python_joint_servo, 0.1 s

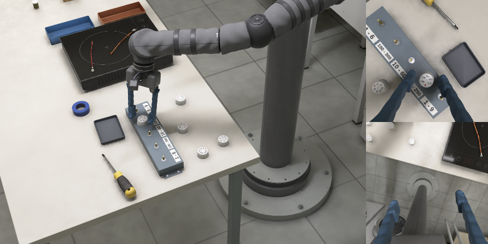R joints 115 34 -79 125 -100 120 -133, 327 -94 345, 0 0 -100, 11 -99 0, 124. L joints 80 -3 -88 45 -142 96 44, 704 -4 62, 24 11 -97, 41 -91 0, 52. Camera 1427 1086 1327, -45 -55 -71, -75 66 -4
right.servo_j([2.002, 0.602, -1.381, 2.184, -1.744, 2.103, -2.321])
right.gripper.move(0.124)
left.servo_j([1.404, -0.045, -1.537, 0.783, -2.479, 1.682, 0.775])
left.gripper.move(0.052)

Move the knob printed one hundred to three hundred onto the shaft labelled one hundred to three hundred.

left.servo_j([1.401, -0.047, -1.567, 0.775, -2.447, 1.648, 0.794])
